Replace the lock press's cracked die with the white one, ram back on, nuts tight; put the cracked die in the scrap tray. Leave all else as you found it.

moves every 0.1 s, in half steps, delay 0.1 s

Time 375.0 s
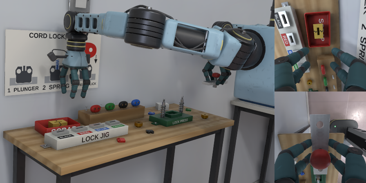C511 R591551614500600500569500428029t519477630i519523631m481523631r481477631e664496638 L455555525499600500444500583048t518532631i519468631m481468631r481532631e504500465

L630498617501512497500
L629500620501512497500t500504500i500497500m500497500r500503500e487476564
L629500620501512497500e487470579
L629500620501512497500t500503500i500496500m500497500r500503500
L629500620502512499500m500497500r500503500
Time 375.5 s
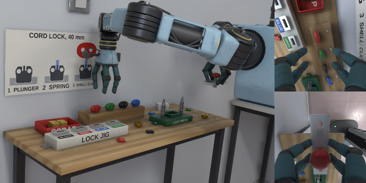C511 R591551614500600500569500428029t519477630i519523631m481523631r481477631e664496638 L481554550499600499452500588057t518537631i519464631m481464631r481536631e501495478

L627502621502512499500t500503500i500496500m500496500r500504500
L628502623502512499500
L628502623501512497500t500504500i500496500m500496500r500504500e514478626
L628502623501512497500
L628502623501512497500t500503500i500496500m500496500r500504500
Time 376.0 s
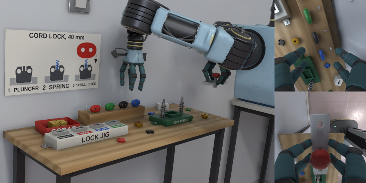C511 R591551614500600500569500428029t519477630i519523631m481523631r481477631e664496638 L502554571499600499458500591065t518541631i519460631m481460631r481540631e501491495

L624500624502510499500
L622502625502510499500t500503500i500497500m500497500r500504500
L619506627504512498500
L615516624504512498500t500502500i500498500m500498500
L593554602
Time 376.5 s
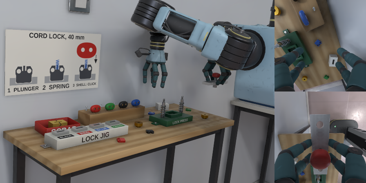C511 R591551614500600500569500428029t519477630i519523631m481523631r481477631e664496638 L527555597500600499466501594073t518545631i519455631m481455631r481545631e513491526

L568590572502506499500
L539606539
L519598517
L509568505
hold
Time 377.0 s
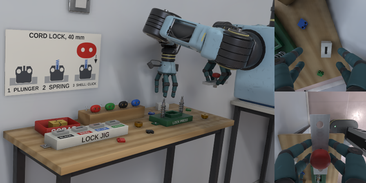C511 R591551615500600500569500428029t519477630i519523631m481523631r481477631e664496638 L537569609500600499469501595075t518546631i519454631m481454631r481546631e519498537

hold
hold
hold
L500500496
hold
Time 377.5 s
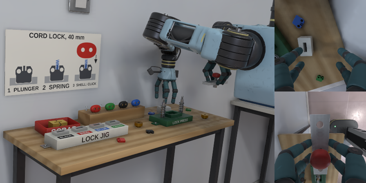C511 R591551614500600500569500428029t519477630i519523631m481523631r481477631e664497638 L538573610500600499469501595075t518546631i519454631m481454631r481546631e519501537

hold
L498498487e497490493
L493498472500498500500
L491498458500496500500
L488498448502494499500
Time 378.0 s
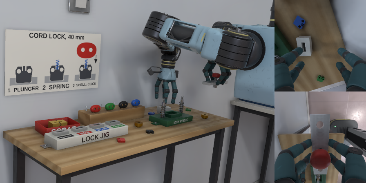C511 R591551615500600500569500428029t519477630i519523631m481523631r481477631e664497638 L537573608500600499469500595075t518546631i519454631m481454631r481546631e518499536

L491498453
L493498468500496500500
hold
hold
L500500496
